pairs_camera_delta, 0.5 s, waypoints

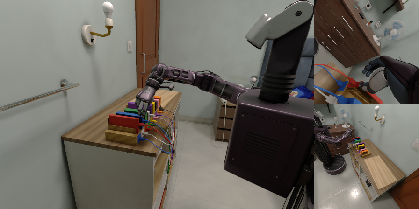R -59 37 711, -29 89 35, -32 26 -91, 22, tips 12 22 104, 20 57 105, 6 57 105, -8 35 51, -18 34 46. Base. Camera 1214, 3 -94 -34

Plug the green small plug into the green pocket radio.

position x=+57 y=-1 z=-26 rotation rx=-2.3 ry=-20.8 rz=+4.5 grip=-1 thumb thumb_x=+0 thumb_y=+0 thumb_z=+0 index index_x=+0 index_y=+0 index_z=+0 middle middle_x=-1 middle_y=+0 middle_z=+0 ring ring_x=+0 ring_y=-1 ring_z=+5 little little_x=+1 little_y=-1 little_z=+4 | base forward=+0 left=+0 turn_left=+0.0
